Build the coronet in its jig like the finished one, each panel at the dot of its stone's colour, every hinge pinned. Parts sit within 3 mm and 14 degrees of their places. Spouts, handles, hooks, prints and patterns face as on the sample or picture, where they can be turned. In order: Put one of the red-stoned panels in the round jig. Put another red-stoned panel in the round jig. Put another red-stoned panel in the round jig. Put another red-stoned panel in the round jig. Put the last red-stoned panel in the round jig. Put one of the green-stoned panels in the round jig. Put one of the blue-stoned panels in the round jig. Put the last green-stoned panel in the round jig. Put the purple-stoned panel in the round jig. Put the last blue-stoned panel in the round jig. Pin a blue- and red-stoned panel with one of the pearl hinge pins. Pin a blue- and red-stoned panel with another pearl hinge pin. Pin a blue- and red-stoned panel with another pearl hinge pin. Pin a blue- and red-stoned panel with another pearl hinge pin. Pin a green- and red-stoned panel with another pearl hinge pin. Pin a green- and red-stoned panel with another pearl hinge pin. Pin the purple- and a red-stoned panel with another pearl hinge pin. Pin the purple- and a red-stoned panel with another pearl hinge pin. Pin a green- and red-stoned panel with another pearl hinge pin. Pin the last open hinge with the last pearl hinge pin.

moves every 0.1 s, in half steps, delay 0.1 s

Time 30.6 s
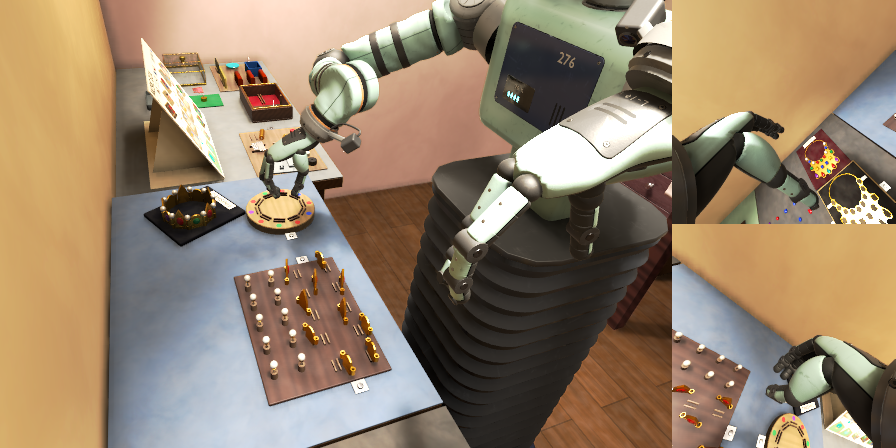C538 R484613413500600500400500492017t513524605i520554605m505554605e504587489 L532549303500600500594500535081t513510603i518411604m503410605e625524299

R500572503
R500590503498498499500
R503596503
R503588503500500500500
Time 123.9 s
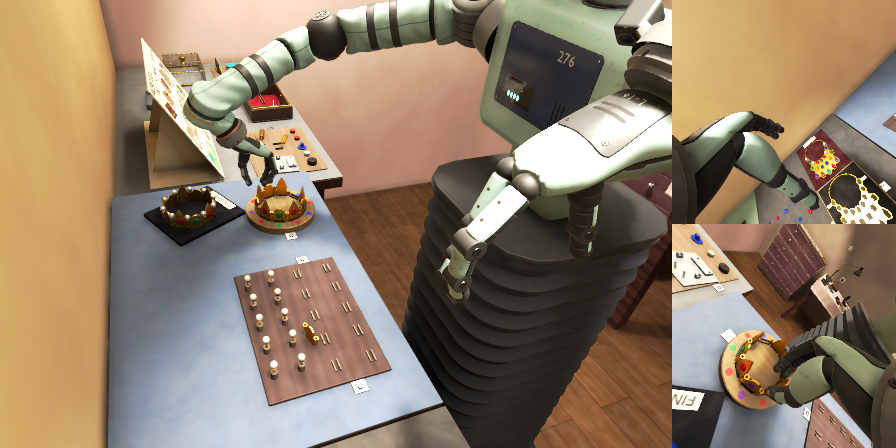C538 R464637461495600493596506527015t513526604i520552605m506554605e498569496 L532549303500600500594500535081t513510603i518411604m503410605e625524299

R535476416501562498500t501504499i499498499m500498499
R540486408500578497500t500501500i500499500m500498500
R540492408500584497500t500502500m500499500
R537494413500584497500t500504499i500497500m500498500e502502510
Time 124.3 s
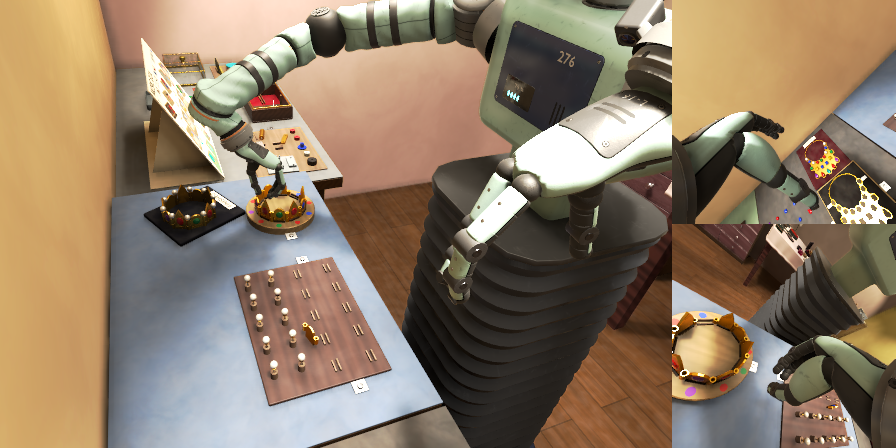C538 R472634441493600498596506474012t513527604i520551605m505552605e498568496 L532549303500600500594500535081t513510603i518411604m503410605e625524299

R533496418498584496500t500500501i500499500m500499500e504500514
R532498422497586497500t500501500i500499500
R532498422497586497500t499498501i500501501m500500501
R531498424497586497500i500501500
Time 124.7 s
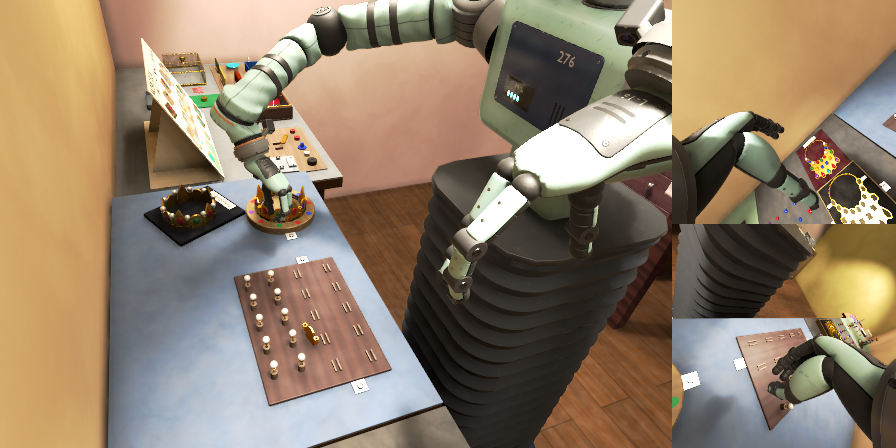C538 R479634423495600502561504421009t513529604i520550605m505551605e499568499 L532549303500600500594500535081t513510603i518411604m503410605e625524299

R530498425498586499500i500501500
R531498424497584500500
R533498425496582499500
R534498426494578498500e493508459
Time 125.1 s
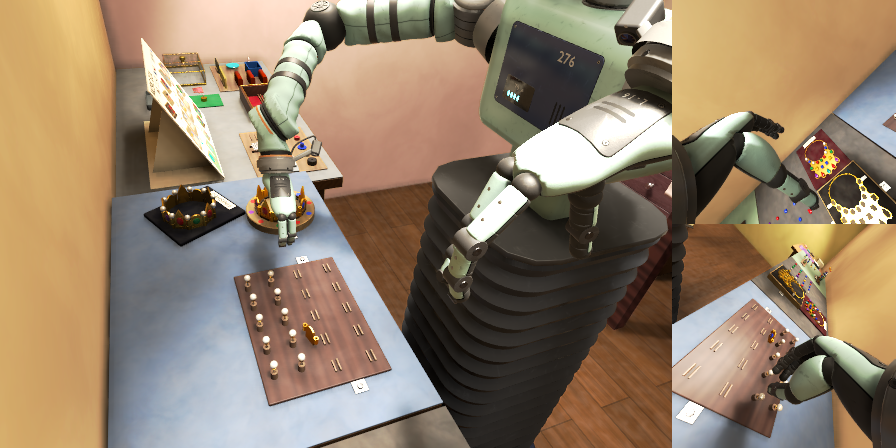C538 R485634407498600504502504400011t512527605i520551605m505551606e497564495 L532549303500600500594500535081t513510603i518411604m503410605e625524299

R535500422496578499500e503552450
R533504415496582502500
R533512410495584503500
R536524409495580503500
